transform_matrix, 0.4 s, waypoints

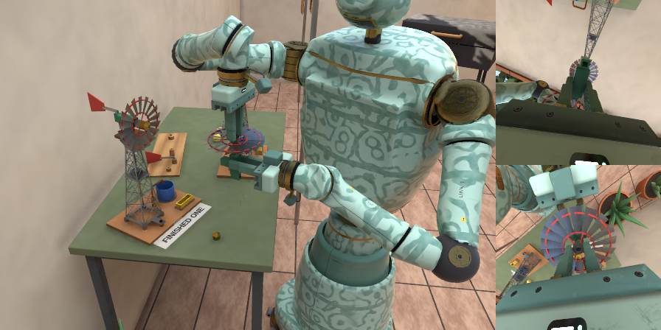R 420 -110 342, -1 0 -100, 94 34 -1, 21. L 418 -105 266, 34 -94 -3, 94 34 -1, 21. Base. Camera 923 502 729, -57 -64 -51, -75 66 0
right matrix: -0.337 0.942 -0.006 0.420 0.942 0.337 -0.002 -0.110 0.000 -0.006 -1.000 0.342; gripper: 0.021
left matrix: -0.025 0.940 0.339 0.418 0.028 0.340 -0.940 -0.105 -0.999 -0.014 -0.035 0.266; gripper: 0.021
base: 0.000 0.000 0.000

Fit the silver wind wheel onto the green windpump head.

right matrix: -0.338 0.941 0.003 0.420 0.941 0.338 -0.006 -0.109 -0.006 0.001 -1.000 0.336; gripper: 0.000
left matrix: -0.029 0.940 0.340 0.418 0.041 0.341 -0.939 -0.105 -0.999 -0.013 -0.048 0.266; gripper: 0.000
base: 0.000 0.000 0.001
